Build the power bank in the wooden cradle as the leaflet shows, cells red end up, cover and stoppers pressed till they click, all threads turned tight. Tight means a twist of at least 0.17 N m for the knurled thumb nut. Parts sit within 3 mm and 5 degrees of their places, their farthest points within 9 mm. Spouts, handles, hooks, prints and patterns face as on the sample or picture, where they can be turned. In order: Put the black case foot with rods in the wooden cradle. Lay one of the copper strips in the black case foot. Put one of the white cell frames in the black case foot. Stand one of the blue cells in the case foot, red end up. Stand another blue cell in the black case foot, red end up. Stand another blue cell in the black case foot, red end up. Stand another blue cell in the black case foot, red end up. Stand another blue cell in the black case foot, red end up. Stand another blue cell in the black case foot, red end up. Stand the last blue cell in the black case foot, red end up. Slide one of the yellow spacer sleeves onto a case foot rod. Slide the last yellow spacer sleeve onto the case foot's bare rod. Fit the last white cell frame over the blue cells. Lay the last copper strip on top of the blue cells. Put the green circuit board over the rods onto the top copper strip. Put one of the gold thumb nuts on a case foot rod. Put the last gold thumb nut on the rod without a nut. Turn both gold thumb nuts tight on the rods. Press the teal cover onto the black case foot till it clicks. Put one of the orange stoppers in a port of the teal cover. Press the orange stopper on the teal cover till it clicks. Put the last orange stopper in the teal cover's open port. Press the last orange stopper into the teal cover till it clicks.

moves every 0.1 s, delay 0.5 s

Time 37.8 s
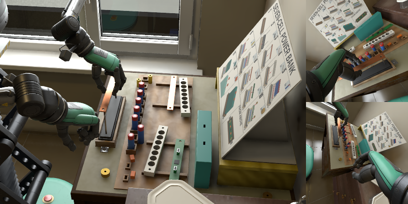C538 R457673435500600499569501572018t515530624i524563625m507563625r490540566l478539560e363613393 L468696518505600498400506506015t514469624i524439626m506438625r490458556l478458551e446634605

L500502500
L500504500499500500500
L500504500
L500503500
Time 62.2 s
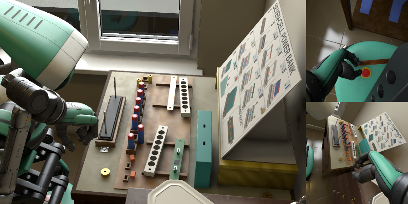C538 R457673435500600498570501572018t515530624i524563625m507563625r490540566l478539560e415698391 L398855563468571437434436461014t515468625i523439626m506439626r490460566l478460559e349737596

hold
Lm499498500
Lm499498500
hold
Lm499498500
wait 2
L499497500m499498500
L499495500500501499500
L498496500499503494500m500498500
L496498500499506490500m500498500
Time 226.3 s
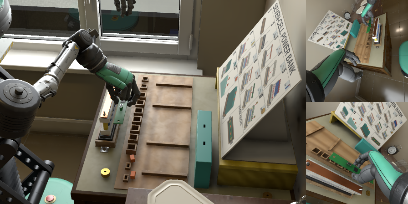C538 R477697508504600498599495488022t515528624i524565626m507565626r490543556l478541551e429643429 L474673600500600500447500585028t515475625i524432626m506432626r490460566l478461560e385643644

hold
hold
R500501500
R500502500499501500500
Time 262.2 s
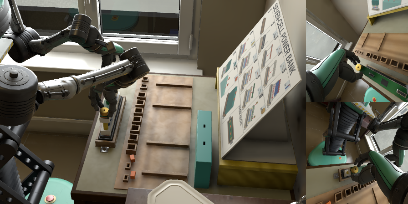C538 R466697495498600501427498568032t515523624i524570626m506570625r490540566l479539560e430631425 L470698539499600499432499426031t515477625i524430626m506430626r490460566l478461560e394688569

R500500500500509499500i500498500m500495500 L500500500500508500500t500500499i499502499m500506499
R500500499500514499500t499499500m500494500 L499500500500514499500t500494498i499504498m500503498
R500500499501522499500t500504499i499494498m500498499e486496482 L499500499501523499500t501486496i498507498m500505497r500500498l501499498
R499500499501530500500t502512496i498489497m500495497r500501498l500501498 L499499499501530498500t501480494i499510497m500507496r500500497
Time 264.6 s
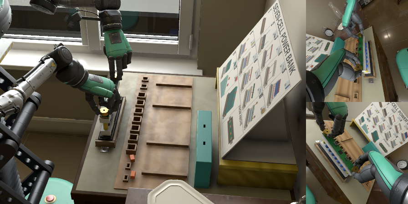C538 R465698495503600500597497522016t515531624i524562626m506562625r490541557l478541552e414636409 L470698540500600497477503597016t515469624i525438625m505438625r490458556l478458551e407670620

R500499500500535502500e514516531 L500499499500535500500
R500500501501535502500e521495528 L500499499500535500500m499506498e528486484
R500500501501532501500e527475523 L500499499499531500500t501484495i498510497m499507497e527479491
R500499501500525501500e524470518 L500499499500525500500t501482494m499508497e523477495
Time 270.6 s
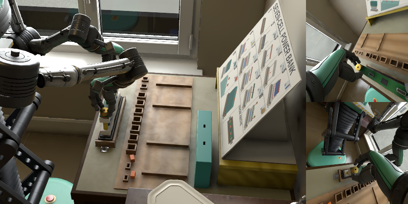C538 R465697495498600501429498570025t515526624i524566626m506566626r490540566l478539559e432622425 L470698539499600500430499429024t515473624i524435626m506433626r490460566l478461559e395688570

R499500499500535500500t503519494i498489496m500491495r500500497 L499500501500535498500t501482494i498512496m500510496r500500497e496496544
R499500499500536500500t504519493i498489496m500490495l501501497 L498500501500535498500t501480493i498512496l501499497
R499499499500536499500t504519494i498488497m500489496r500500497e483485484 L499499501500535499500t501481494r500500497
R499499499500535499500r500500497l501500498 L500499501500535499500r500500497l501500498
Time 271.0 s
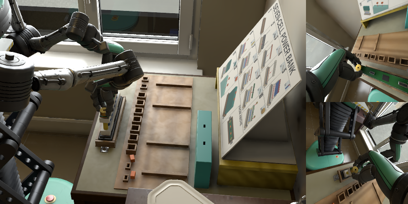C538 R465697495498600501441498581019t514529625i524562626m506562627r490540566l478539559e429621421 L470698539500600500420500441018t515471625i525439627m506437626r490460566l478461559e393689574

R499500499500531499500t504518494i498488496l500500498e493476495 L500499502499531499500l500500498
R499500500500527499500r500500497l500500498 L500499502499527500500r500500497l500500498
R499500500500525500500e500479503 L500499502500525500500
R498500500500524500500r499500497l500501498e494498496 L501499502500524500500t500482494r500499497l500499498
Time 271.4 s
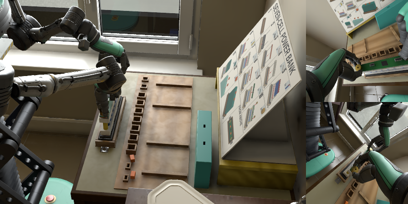C538 R465698495499600501485499599016t514531624i524562625m506562625r490540564l479539557e422618413 L470698539502600501401502485016t516469624i524439626m507438625r490460564l479461557e391687590

R498500500500524500500 L501499501500524500500e512484527
R498500500500526500500e490524490 L501499501499526500500
R499501500500530500500m499490495r500501498l500501498 L501500502499530500500r500499498l500499498
R499501500500534500500 L501500502499533500500
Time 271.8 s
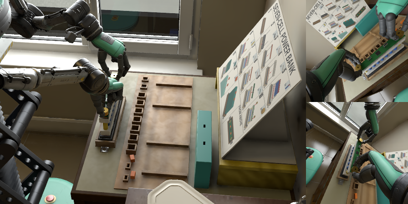C538 R465698495501600501530499595016t515531624i524562626m507561626r491540561l479540555e419609410 L469698539502600499405502530015t516469624i525439626m507437625r490460561l479460554e391683604

R499500501500536499500 L502499502500535500500
R500500501500536499500t505519494r500502499 L502499502500535500500r499499499
R500500502500536500500e516516514 L502500502499535500500
R499500502500536500500 L502500501499536500500
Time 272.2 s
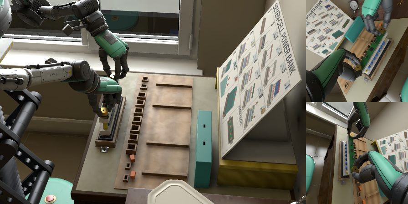C538 R465698495502600500566499575016t514531624i524562625m507561626r490540558l478541553e415615407 L469698539501600498425502566015t516469624i525440626m507438625r490459558l478459552e397676616

R499500502500536500500e522514523 L502499501499536500500
R499500502500535500500 L502499501499535500500
R499500502500535501500e523513529 L502500501500535500500
R499500503500536501500e524510531 L502500501500536500500
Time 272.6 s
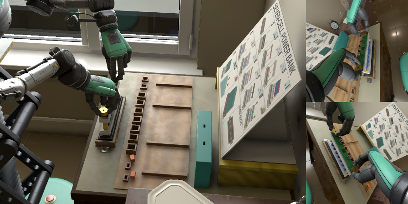C538 R465698495503600500594498534016t515531624i524562625m507561625r490542556l478542551e418624410 L470698540500600498466502594015t515469624i525440626m507437625r490458556l478458551e406670620

R499500503500536502500 L502500500500536500500
R499500503500536502500 L502500500500536501500
R499500502500535502500e513512528 L501500500500536501500e528487481
R499500502500533502500e515499527 L501500500500534500500e529479487
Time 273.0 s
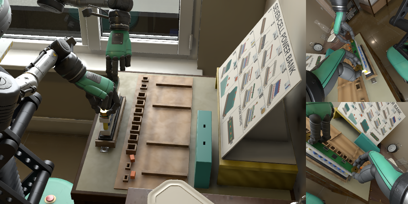C538 R465698495503600499599497489016t515530624i524562625m507561625r490543556l478542551e424628417 L470698540499600497510503599015t515469624i525440626m507437625r490458556l478458551e414668617

R500500503500528502500e514490523 L502500500500528500500e525477493
R500500503500520501500t506519494m499490496e511489517 L502500500500520500500e519480495
R499500502500511501500 L501500500500511500500
hold
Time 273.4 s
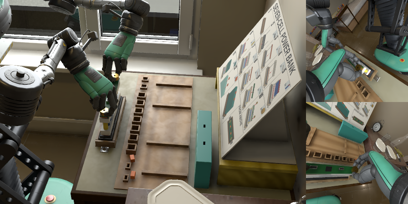C538 R465698495501600499581498441016t515531624i524562625m507561625r490543556l478542551e432634428 L470698540497600498558503581015t515469624i525440626m507437625r490458556l478458551e426666609

hold
R500500500500500500500
hold
hold
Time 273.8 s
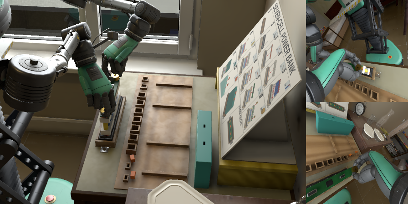C538 R465698495500600499551499414016t515531624i524562626m506561625r490543556l478542551e437632437 L470698540496600499586504552015t515469624i525440626m507437625r490458556l478458551e436657606

R500500501
hold
R500500500500500500500
hold
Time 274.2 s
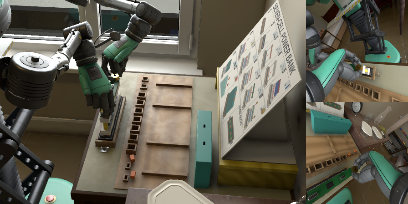C538 R465698495501600499548499412016t516531624i524562626m506561625r490543556l478542551e437632438 L470698540496600499587504549015t515469624i525440626m507437625r490458556l478458551e437657605

hold
Rt502519494i497487496m500492497
R500500501500499501500t501512497i498492498m500495498 Lt501489497i499506498m499505498
R499500502500498502500t500502500i500499500m500499500e502495501 L500500500500498500500t500498500i500501500m500501500
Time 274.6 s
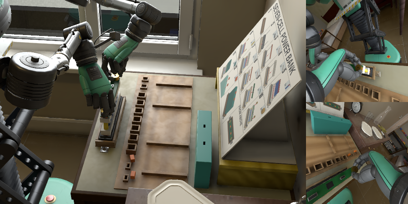C538 R465698495501600499548499412016t517531624i524563626m506560625r490543556l478542551e437632438 L471698540496600499587504549015t515469624i524440626m507437625r490458556l478458551e437657605

R499500503500494502500t500499500i501501500m500501500e503488501 L500500500500494500500t500501500i500499500m500499500e500494508
R499500503500487501500t500498500i501501500m500501500e502484498 L501500500500488500500t500502500i500499500m500499500
R499500502500480500500i500501499m500502499 L501500500500480500500t500502500i500498500m500498500
R499500501499472499500t500497500i500501499 L500500500500472500500t500502500i499498500m500498500
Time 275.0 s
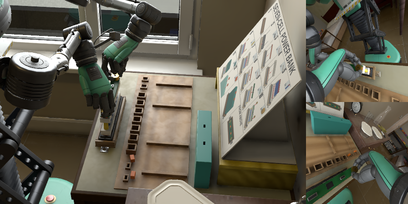C538 R465698495501600499548499412016t517531624i524563626m506560625r490543556l478542551e437632437 L471698540496600499587504549015t515469624i525440626m507437625r490458556l478458551e437657605

R500500501499466499500t500494500i499506499m500508499r500499502l500499502e493483482 L499500501500467500500t500506500i500491499m500494499r500501502l500501502
R499500501499464499500t499495500m500508500r500499504l501498503e489486477 L499500501499465500500t500504500i499491499m500495500r500501504l500501503
R499499500499464499500i499504500m501508500r500497505l501498505 L499499501500464500500t500503500i499493499l501502506
R499500499499464499500t498499500i499500500m500502500r500499506l500499503 L499499500500464500500t500501500i499498500r500501506l500501504
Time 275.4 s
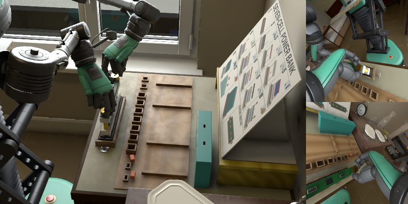C538 R465698495499600499559499419020t517529624i525566626m506563626r490543556l478542551e438628437 L471698540496600499580504560020t515471624i525438626m506435626r490458556l478458551e436655608

R500500499500464499500m500499500 L498500500500464500500i500501500l500500503
R500500499500465500500i500499500m500498500r500501504l500500502 L498500500500465500500i500502500r500501505l500500502
R500500498500465500500r500500502e478486474 L499499500500465500500r500500502
R500500498500465501500r500500502 L499500500500464500500r500500502
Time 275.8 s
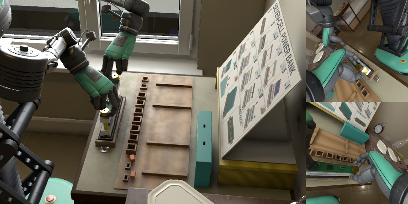C538 R465698496501600498590498456032t517524624i524571625m506570625r490542559l478540553e435622430 L470698540497600498543503590031t515476624i525429625m506430625r490459559l478459553e428656617

R500499498500465501500l500500502e481484482 L499500499500464500500l501500501
R500499498500465501500 L499499499500464500500
R500500498500464501500e486490488 L499500500500464500500
R500500499501464501500l501500501e490493492 L499500500500464500500l500501501
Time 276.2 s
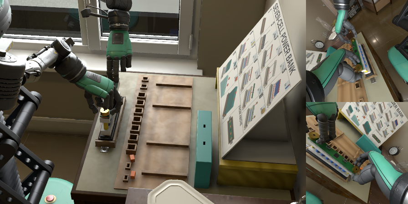C538 R465698496503600498600497507032t515523624i524570625m506571625r490541564l478539557e427617418 L470698540499600497493502600032t515476624i524429625m507430625r490460564l478460557e418655627

R500499500501467501500 L500500499500467500500e491522488
R501498500501473500500r500499500e508472512 L501499499500473499500
R502500500500478500500e508479511 L500501500501478500500
R502499500500481500500 L500500501501480500500
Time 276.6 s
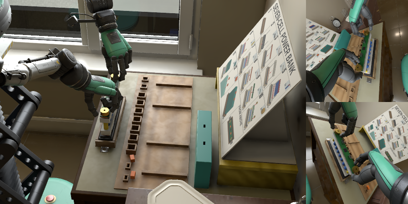C538 R465698495502600499579499561032t515523624i524570625m506571625r490541566l478539559e418610410 L470698540501600498439502579031t515476624i524430625m507430625r490460566l479460559e410655632

R501500500500479500500e497521494 L500501500501478500500
R500499500500474500500 L500500499501474500500
R499500498500470501500 L499500498500470501500
R500499499501466500500 L500500498500467501500
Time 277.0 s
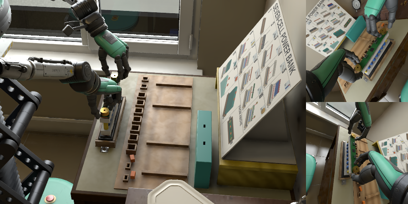C538 R465698495501600501551499586032t515523624i524570625m506571625r490540566l479539559e419604412 L470698539502600498414503551031t515476624i524430625m507430625r490460566l478461559e407661628

R500500501501464500500 L500501500501466501500
R500500502500464500500 L501500500501465502500e508517460
R501500501500466500500 L501500499500466502500
R501500500500472501500 L501499499500472501500
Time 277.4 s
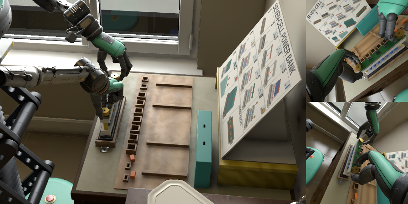C538 R465698495501600501520499598032t515523624i524570625m506571625r490540566l479539559e419609411 L470698539503600499402503519031t515476624i524430625m507430625r490460566l478461559e407669621

R500501500500478501500 L500500497500479501500e486519456
R500499500500481500500 L501500499500481501500e464526438
R499500500500481500500 L499501501500480502500e460520435
R500500500499481500500 L498501501501480502500e470509442
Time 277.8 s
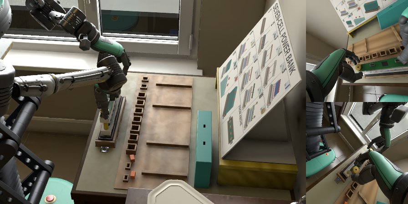C538 R465698495500600502470498595032t515523624i524570625m506571625r490540566l479539559e423619414 L470698539501600500405501469031t515476624i524430625m507430625r490460566l478461559e409678606

R501500501499485500500 L499501501501485501500e481503459
R501500501500492500500
L500501501501498500500
L500500500
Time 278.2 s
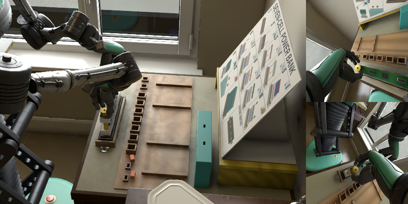C538 R465698495498600502440497580032t515523624i524570625m506571625r490540566l479539559e429621421 L470698539500600499420499440031t515476624i524430625m507430625r490460566l478461559e403686586

hold
R500500500500501500500t500505500i500495500m500495500 L500499499500502500500t500496500i500504500m500505500
R500500500500503500500 L500499499500504500500
R500500500500505500500t500505500i500495500 L500500500500504500500t500496500i500504500m500506500
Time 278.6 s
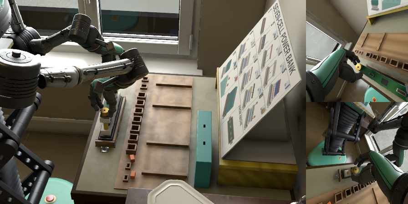C538 R466698495498600502427497568032t515523624i524570625m506571625r490540566l479539559e432622426 L470698539499600499432499427031t515476624i524430625m507430625r490460566l478461559e395688569

R499500500499505500500t500505500i500495500m500495500 L500500500500504500500t500496500i500504500m500506500
R499499500500508499500t500504500i500495500m500495500 L500500500500508499500i500504500m500501499
R500499499500514499500t500499500i500495500 L500500500500514499500t500496500i500504500m500500499
R500500499500521500500t500501500i500499500m500499500e488495484 L499500500500522499500t500496500i500504500
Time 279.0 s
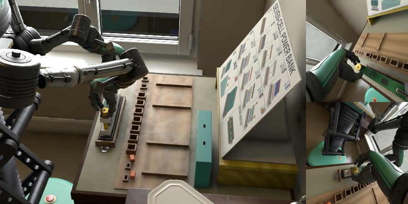C538 R466698495498600502428497569028t515525624i524568625m506568625r490540566l479539559e432622426 L470698539499600500431499428028t515475624i524432625m506432626r490460566l478461559e395688569

R499500499500529500500t501509498i499496499m500497499l500500499 L499500500501529499500t500501500i499500500
R500499499500534499500t502518495i498493497m500494497r500500497l500500497 L499500501501533498500t500494498i499503499m500505499r500500499e496497541
R499500499500535499500t503522493i498490497m499490496 L499500501500535498500t500487496i499507498m499507498r500500497l501499497
R499500500500535500500t504520493r500500497e482486482 L499499501500536499500t501480494i499510497m499509497
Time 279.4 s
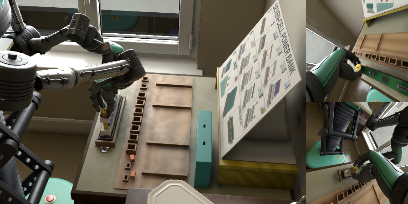C538 R465698495499600501435498576019t515529625i524563626m506563625r490540566l479539559e431622424 L470698539500600500424500435020t515471624i524436625m506435626r490460566l478461559e394688571

R499499500500536500500i498489496m499489495r500500497l501501498 L499499501500536499500t500482494r500500497
R499499500500533499500t504517494m500490496r500500497l501501498 L500499502499533499500t500482494i498510497m500509497r500500497l501499498e501488538
R499500500500529499500t503515496i498490497m500491497l501501498 L500499502499528500500l501500498
R500500499500526499500t503517495i499489497r500500497l500500498 L501499502499525500500r500500497l500500498
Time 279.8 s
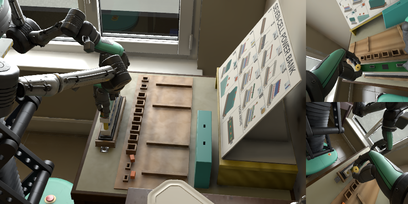C538 R465698495500600501473499596017t514531624i524563626m506563625r490540564l479539558e425620416 L470698539501600501404502472018t516470624i523437625m507436625r490460565l478461559e392688584

R499500499500524500500t503520494m500490496l500500498e497487499 L501499501500524500500t499482494m500510496r500499497l500500498
R498500500500523500500i498488496r500501497l500500498e494506495 L501499501500524500500
R499500500500524500500l500501498 L501499501499525500500r500499497l500499498e511484525
R499500500500528500500 L501499501499528500500
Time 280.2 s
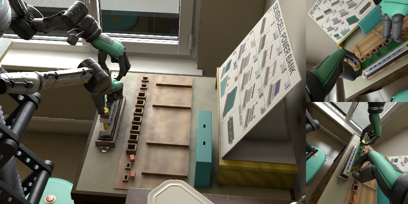C538 R465698495501600501521499598016t514531624i524563625m506562625r490540561l479540555e419613410 L469698539502600500402502521016t516468624i524437625m506436625r490460562l479460556e391684600

R500500500500533500500 L501499502500532500500
R500501500500536500500r499501499l500501499 L501499502500534500500r500499499l500499498
R500500500500537499500 L501499501499535500500
R500500501500536499500 L502499501499535500500
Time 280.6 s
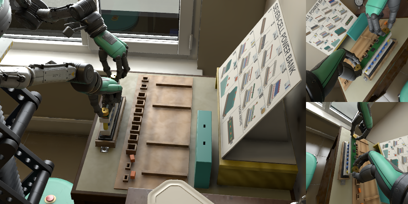C538 R465698495502600501553499585016t514532624i524562626m506563626r491540558l479540553e417609409 L469698539502600499416502554016t516468624i523438625m507437625r490459559l479460553e394680610

R500500501500536499500r500502499 L502500501499535500500r500499499
R500500501500536500500e521515521 L502500501499536500500
R500500501500536500500 L502499501500536500500
R500500501499536500500 L502500500500536500500
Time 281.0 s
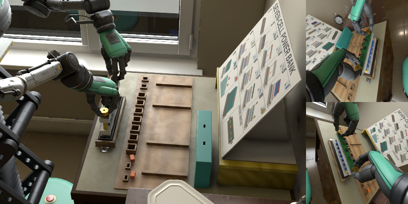C538 R465698495502600500586498551016t514531624i524563626m506562625r490541557l478542551e415619407 L469698540501600498449502586016t515468624i523438625m507436625r490459557l478458551e400672619

R500500501499536501500e523512530 L502500500500535501500
R500500501500536502500e522508531 L502500500500535501500
R500500501500536502500 L502500499500536500500
R500500501500536502500 L502500499499536500500
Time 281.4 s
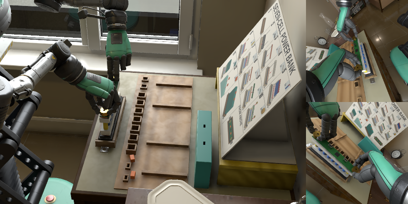C538 R465698495503600499600497502016t514531624i524562626m506562625r490543556l478542551e421627413 L470698540499600497498503600016t515468624i523438625m507437625r490458556l478458550e410668619

R499500501501536502500e513508527 L501500499500536500500e529484483
R499500501501531502500e515494524 L501500499500531500500e529477490
R499500501500525502500e514487520 L501500499500525500500e525477494
R499500501500515501500 L501500499500515501500
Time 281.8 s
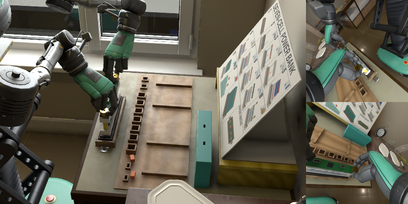C538 R465698495502600498588498452016t514531624i524562626m506562625r490543556l478542551e429632424 L470698540497600498547503588016t515468624i523438625m507437625r490458556l478458550e422666613

R499500501500506501500t505519493m500489495
L501500499500501500500
hold
Rt504517495i498489497m499491496 Lt499484494i499508497m499509496
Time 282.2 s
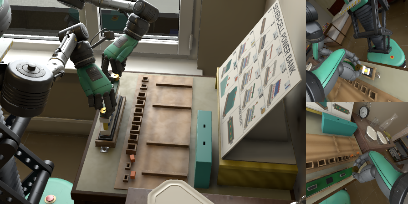C538 R465698496500600499557499418016t514531624i524563626m506563625r490543556l478542551e435634435 L470698540497600498582504557016t516468624i523438625m507437625r490458556l478458550e433660607

Rt501508498i499495498m500496498e502494502 Lt499493498i500504499m500504499
R499500501500498501500t499500500i500501500m500501500 L500500499501498500500t500501500i500499500m501500500
R499500501499492501500t499499500e503485499 L500500499501492500500t500501500m500499500
R499500501499485501500t500498500i500501500m500502500 L500500500500484500500t500501500i499498500m500498500e493500512
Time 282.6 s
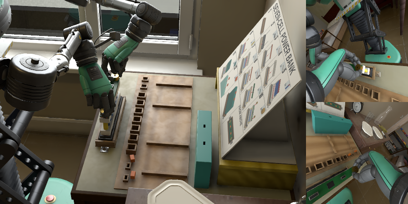C538 R465698495500600499549499413016t515531624i524563626m506562625r490543556l478542551e437633437 L470698540496600498587504549016t516468624i523438625m507437625r490458556l478458550e436657605

R499500501499476500500t500498500i500502500m500502500 L500500500500476500500t500502500i500498500m500498500
R499499501499469500500t500496500i500503500m500504500e494484482 L500500501500469500500t500503500i500496500m500496500
R499499500499465499500t500494500i500506500m500506500r500498504l500498504 L499500501500466500500t500506500i500493500m500494500r500500503l500502504
R499500499499464499500i500504500m500506500l500499503 L499499501500465500500t499505500m499496500r500501503l500501503
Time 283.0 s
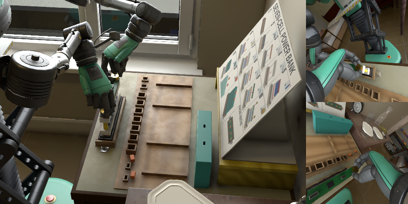C538 R465698495500600499551499414019t515530624i524564626m506564625r490543556l478542551e437631438 L470698540496600499586504551018t516470624i524437625m507436625r490458556l478458550e436657605

R499500499499465499500m500503500r500498507l501498506 L499499500500464500500i500497500r500502507l501502506
R499500499500465499500r500499505l500500503 L499500500500464500500r500501504l501501502
R500499499500465500500m500499500r500500503l500500503 L499500500500464500500l501502503
R500500499500464500500m500499500r500500502l500500502 L499499500500465500500r500500502l501501503
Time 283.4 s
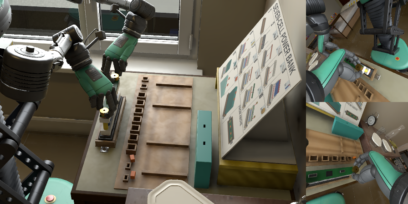C538 R465698496501600498579498438025t515527624i524567626m506567625r490543556l478542551e436624434 L471698540497600498561504579024t516472624i524434626m507432625r490458556l478458550e431657612

R500500498500465500500r500500502e478486475 L498499499500465500500
R500500498500465500500 L499500499500464500500r500500502
R500499498500465501500r500500502l500500501 L499500500500464500500r500500502l500500501
R500500498500464501500l500499501e485488488 L499500500500464500500
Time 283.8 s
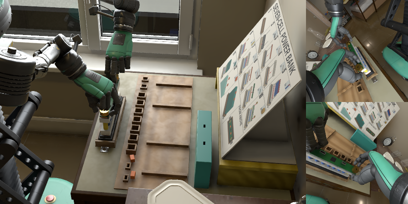C538 R465698496503600498600497493033t515523624i524570626m506571626r490540563l478540557e428618420 L470698540498600497507503600032t515477624i524429626m506429625r490459562l479461556e419657625

R500499499500464501500e488490490 L499500499500464500500
R500499499500465501500e495488497 L499500499501464500500r500501501l500499501
R501499500501470501500 L500500500501469500500
R502499500501476500500e509473513 L501499500500475500500
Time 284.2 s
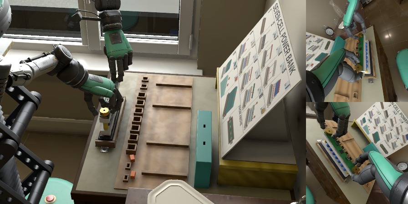C538 R465698495503600499593498537032t515523624i524570626m506571626r490540565l478540558e422614413 L470698540500600497462503593032t515477624i524429626m506429625r490459564l479461558e413656630

R502500499500480500500e508483511 L500500500500479500500
R502500499500480500500e503503502 L500500500501480500500e498509491
R501499500500477500500e496526492 L500499499501478500500e500516481
R499500500500473501500e496540491 L500501499501474500500
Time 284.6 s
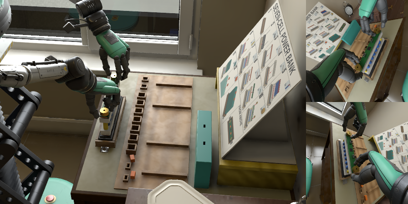C538 R464698495501600500559499581032t515523624i524570626m506571626r490540566l478539559e418606411 L470698540502600498419502558032t515477624i524429626m506429625r490460566l479461560e407661628

R499501499500470501500 L499501498500470501500
R501498500501467500500 L500499499500467501500
R500500501501464500500 L500501499501465501500
R500499501500463500500 L500501499501464502500
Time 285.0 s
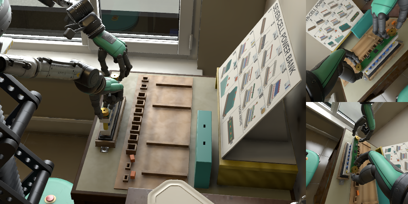C538 R465698495502600501536499593032t515523624i524570626m506571626r490540566l478539559e420602413 L470698540502600499406503535032t515477624i524429626m506429625r490460566l479461560e406665624

R501500500500468500500e519507519 L500500499500468502500e509515462
R501500500500475500500 L500499499500475502500
R500500501500479500500 L501499498500480501500e486518457
R500499501499481500500 L501499499500481501500e466522441
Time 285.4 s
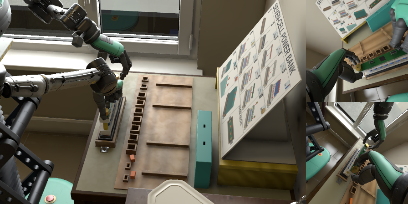C538 R465698495500600502492498600032t515523624i524570626m506571626r490540566l478539559e420616411 L470698539502600499400502490032t515477624i524429626m506429625r490460566l479461560e406675612

R499500500499481500500 L499501501501481501500e463517439
R500500500500481500500 L499501501501481501500e472508446
R500500500500486501500 L499501501501487501500e483502464
hold
